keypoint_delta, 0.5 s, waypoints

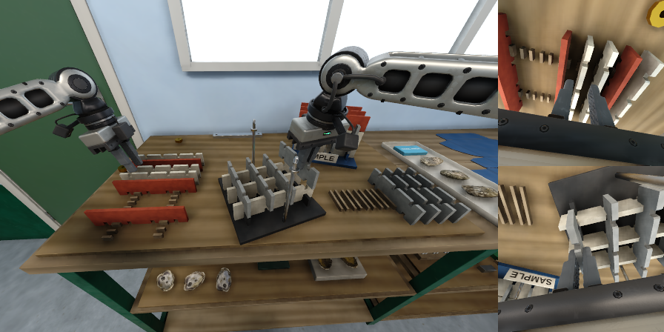R 136 235 341, -7 98 19, -94 0 -35, 7. L -325 269 385, 21 98 1, -5 0 100, 24. Base. Head 10 36. Camera 1213, 0 58 81, 100 0 0

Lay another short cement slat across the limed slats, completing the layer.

R502526499492499499505498504 L501530499499500500498500500 B500500500 E500500
